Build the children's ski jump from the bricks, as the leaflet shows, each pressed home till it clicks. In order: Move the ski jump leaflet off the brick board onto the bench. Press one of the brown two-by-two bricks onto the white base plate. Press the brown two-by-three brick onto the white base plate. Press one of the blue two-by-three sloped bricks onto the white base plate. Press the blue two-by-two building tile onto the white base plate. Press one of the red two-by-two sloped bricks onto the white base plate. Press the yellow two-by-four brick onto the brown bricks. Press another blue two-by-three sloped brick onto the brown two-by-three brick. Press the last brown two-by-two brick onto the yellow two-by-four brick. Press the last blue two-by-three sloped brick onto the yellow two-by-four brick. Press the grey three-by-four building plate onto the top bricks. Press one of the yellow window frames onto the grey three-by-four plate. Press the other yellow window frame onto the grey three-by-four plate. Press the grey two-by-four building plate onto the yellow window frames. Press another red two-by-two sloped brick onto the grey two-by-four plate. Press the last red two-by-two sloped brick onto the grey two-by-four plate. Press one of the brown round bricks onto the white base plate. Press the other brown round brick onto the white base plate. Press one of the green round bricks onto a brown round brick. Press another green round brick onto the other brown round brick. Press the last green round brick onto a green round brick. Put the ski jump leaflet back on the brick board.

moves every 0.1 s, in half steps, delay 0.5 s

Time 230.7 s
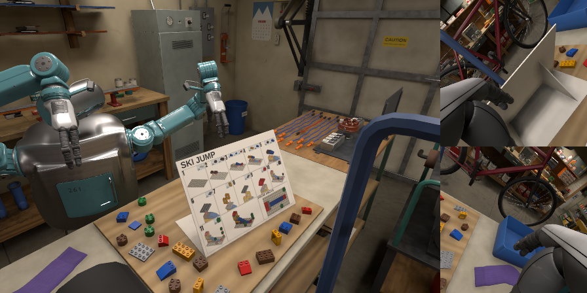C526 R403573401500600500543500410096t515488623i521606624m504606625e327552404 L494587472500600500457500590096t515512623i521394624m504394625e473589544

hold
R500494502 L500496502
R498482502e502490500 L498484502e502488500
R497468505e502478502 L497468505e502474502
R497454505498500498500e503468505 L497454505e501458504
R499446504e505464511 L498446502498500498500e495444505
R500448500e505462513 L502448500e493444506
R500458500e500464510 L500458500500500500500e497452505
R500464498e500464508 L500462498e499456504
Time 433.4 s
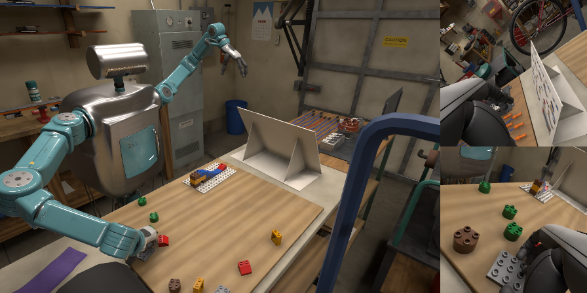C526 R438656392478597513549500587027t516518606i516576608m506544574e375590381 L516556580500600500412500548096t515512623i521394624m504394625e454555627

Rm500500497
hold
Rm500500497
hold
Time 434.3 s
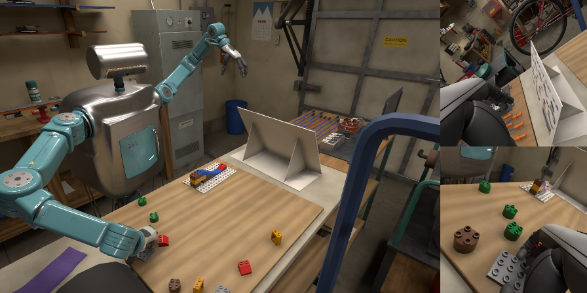C526 R437656392477597512549500587026t516519607i516576608m506544565e375590381 L516556580500600500412500548096t515512623i521394624m504394625e454555627

R538464594500506500500
R542470601501508499500e524488502
R542476604501508499500e534486504
R543478603501508499500
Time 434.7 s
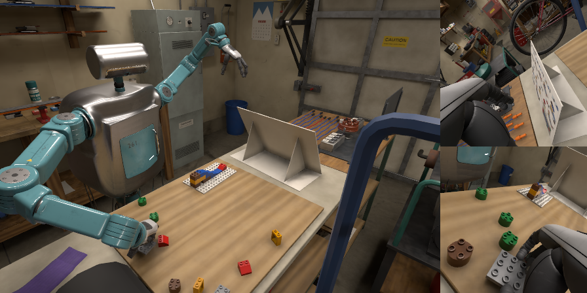C526 R440649397477597513550500587026t516519607i516576608m506544563e374587381 L515556580500600500412500548096t515512623i521394624m504394625e454555627

R542480604501508501500
R542478604501508501500
R542478604501508499500e559486515
R543478603501508499500e563480520
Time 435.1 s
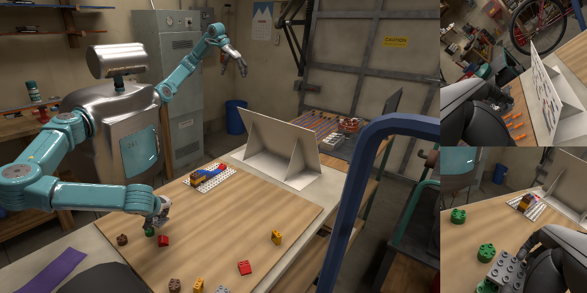C526 R448642418478597514554500584026t516519607i516576608m506545563e379584381 L516556580500600500412500548096t515512623i521394624m504394625e454555627

R542480601501508499500e570480527
R540480603500508500500e573482533
R540482603500508500500e573480538
R540486600501508499500e573480544
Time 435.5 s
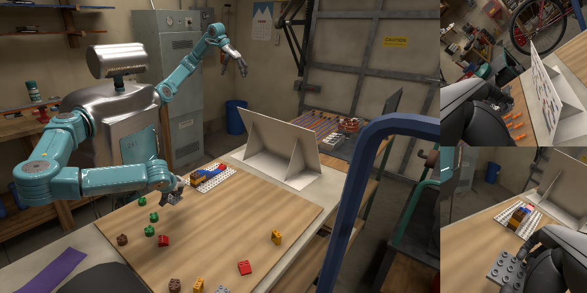C526 R457637440479597515559500581026t516519607i516576608m506545563e391582384 L516556580500600500412500548096t515512623i521394624m504394625e454555627

R536492587501506499500e564484544
R530500571501506499500e553490541
R520510547
R509520524
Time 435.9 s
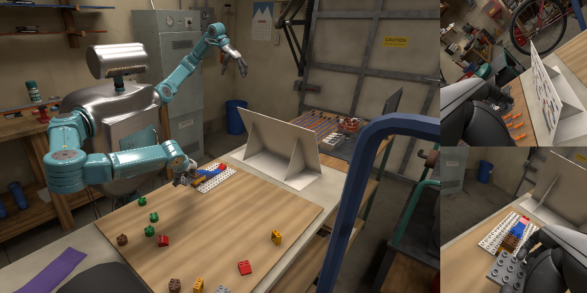C526 R466633462479597516563501577026t516519607i516576608m506545563e407578391 L516556580500600500412500548096t515512623i521394624m504394625e454555627

R503518509
hold
hold
hold
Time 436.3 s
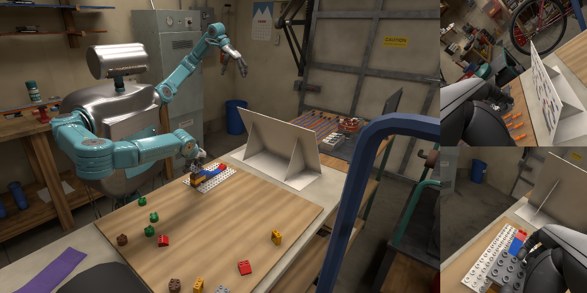C526 R473633478481597517566500575026t516519607i516576608m506545563e418576399 L516556580500600500412500548096t515512623i521394624m504394625e454555627

R501506499501500504500
R503512497501498507500
R504514499500498506500
R504512502
R503510500
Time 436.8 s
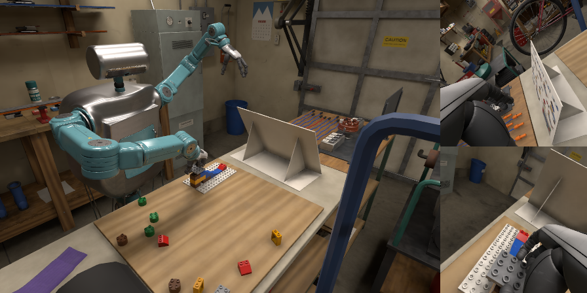C526 R473635479481597517566500575026t516519607i516576608m506545563e419577400 L516556580500600500412500548096t515512623i521394624m504394625e454555627

R500508500
R496504498t502514495
R493502498
R496502498
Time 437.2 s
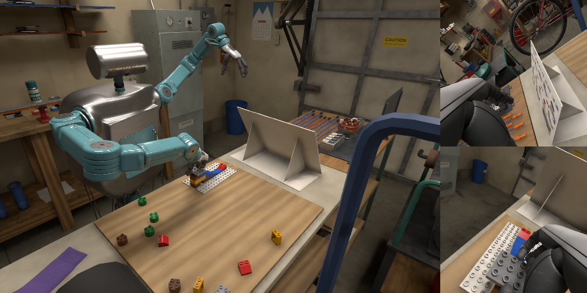C526 R473637478477596518566502575026t516519607i516576608m506545563e420579401 L516556580500600500412500548096t515512623i521394624m504394625e454555627

R500502497
R503502500
R504502502
R503502503
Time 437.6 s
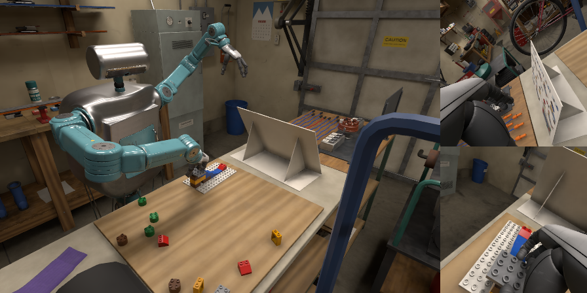C526 R473639478477596518566502575026t517519607i516576608m506545563e420580400 L516556580500600500412500548096t515512623i521394624m504394625e454555627

R498502504
R497506503
R499508501
hold
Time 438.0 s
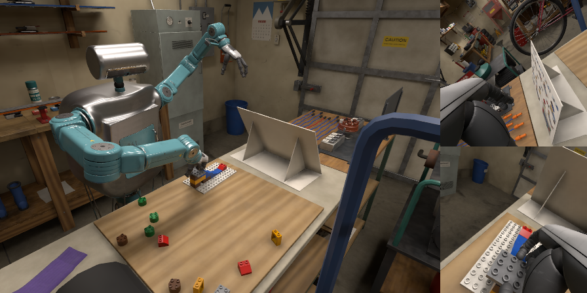C526 R473639478477596517566502576026t518520607i516577608m506545563e420580401 L515556580500600500412500548096t515512623i521394624m504394625e454555627

hold
hold
R500512500
R500514500
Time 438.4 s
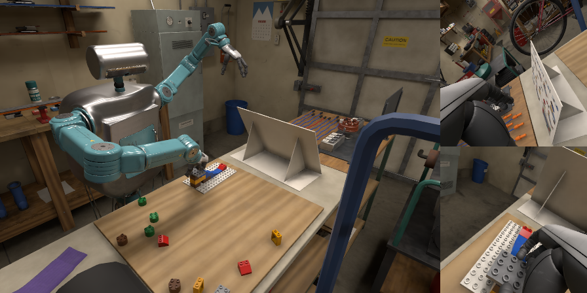C526 R473639478478596518566502575026t518520607i516577608m506545563e420580400 L516556580500600500412500548096t515512623i521394624m504394625e454555627

hold
hold
R500506503t499510497i501490497
R500500503t499503499i500496499
Rt500499500i500501500
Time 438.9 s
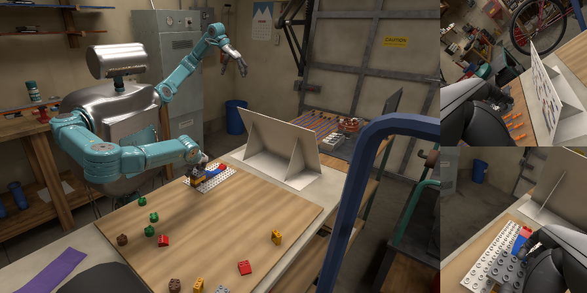C526 R473639478478596518566501575026t518520606i516577608m506545563e420580400 L515556580500600500412501548096t515512623i521394624m504394625e454555627

hold
R500500500t500498500i500502501
Rt500497502i500503503
R500500500t499497503i499503504
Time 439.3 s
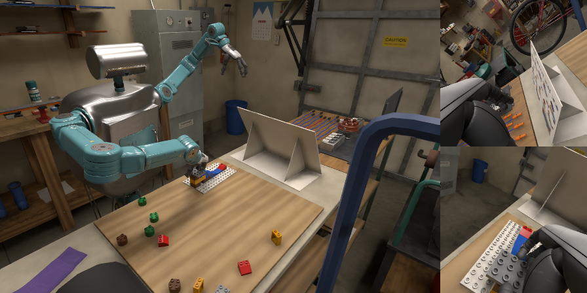C526 R473639478477596518566502575026t518520606i516577608m506545563e420580400 L516556580500600500412500548096t515512623i521394624m504394625e454555627

Rt499497503i499501502m500500502
R500496500m500499506
R500488500501500499500t499498500m500498507
R500482500503500497500t499504497i501495497m500499509
R500482500t501511497i502489497
